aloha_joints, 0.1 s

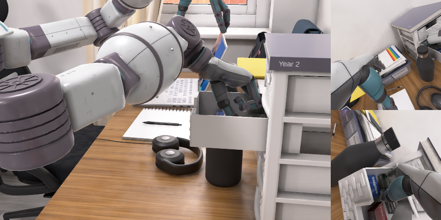R joints 132 26 -87 99 -131 76 -145, 865 29 233, 34 -33 -88, 82 56 11, 23, tips 30 55 149, 31 141 149, 8 54 93. L joints 124 63 -50 106 75 -98 35, 729 381 397, 0 0 -100, -100 0 0, 119, tips 22 14 152, 30 -130 154, 6 -130 154. Torso joints 272. Camera 827 -915 607, -15 93 -35, 99 15 -1
[2.165, 1.105, -0.873, 1.842, 1.306, -1.706, 0.614, 1.00, 0.022, 0.014, 0.152, 0.030, -0.130, 0.154, 0.006, -0.130, 0.154, 2.311, 0.456, -1.518, 1.729, -2.287, 1.331, -2.524, 0.19, 0.030, 0.055, 0.149, 0.031, 0.141, 0.149, 0.008, 0.054, 0.093, 0.272]

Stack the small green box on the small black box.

[2.164, 1.105, -0.873, 1.841, 1.307, -1.705, 0.613, 1.00, 0.022, 0.014, 0.152, 0.030, -0.130, 0.154, 0.006, -0.130, 0.154, 2.310, 0.456, -1.518, 1.728, -2.288, 1.330, -2.523, 0.17, 0.030, 0.055, 0.149, 0.030, 0.136, 0.152, 0.008, 0.054, 0.093, 0.272]
